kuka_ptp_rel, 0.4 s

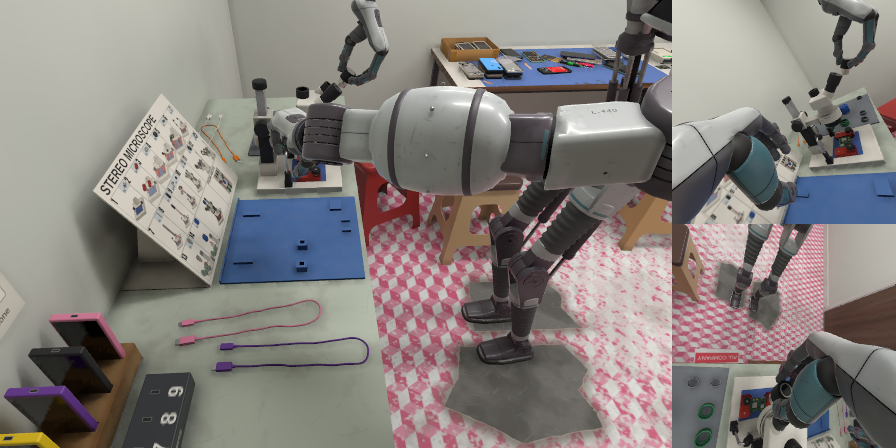R joints 109 41 -101 109 98 -66 -85, 639 -79 1090, 56 -5 -83, -68 54 -49, 25, tips 22 35 153, 34 80 155, 8 80 155. L joints 80 56 -79 83 133 -36 -65, 786 238 1026, 21 -37 -91, -45 79 -42, 47, tips 21 -24 153, 34 -92 155, 9 -92 154. Torso joints 546. Base. Camera 718 980 1478, -3 -76 -65, -100 4 -1

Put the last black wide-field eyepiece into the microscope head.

R: PTP_REL {A1 0.88, A2 -1.76, A3 0.16, A4 0.30, A5 -4.27, A6 0.46, A7 1.70}
R: GRIP(9.8)
L: PTP_REL {A1 0.07, A2 0.09, A3 -0.03, A4 0.18, A5 -0.07, A6 0.08, A7 0.10}
